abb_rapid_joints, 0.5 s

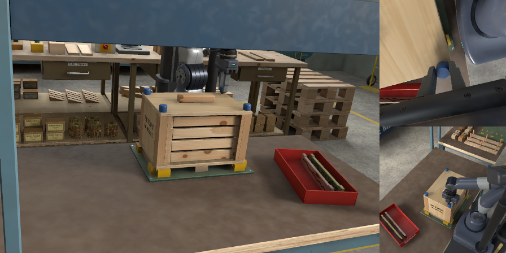R joints -17 -13 119 0 74 -73, 254 61 249, 0 0 -100, -100 -1 0, 26. Torso joints 481. Base. Camera 1649 -642 635, -87 36 -34, 35 93 10
MoveAbsJ [-17.3,-12.6,119.3,0.1,73.6,-73.1], vmax, fine, tool0;
g_MoveTo 25.9;
Set_torso [481.4];
Set_base [0.0,0.0,0.0];

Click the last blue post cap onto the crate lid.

MoveAbsJ [-17.3,-11.1,121.5,0.1,69.9,-73.1], vmax, fine, tool0;
g_MoveTo 13.9;
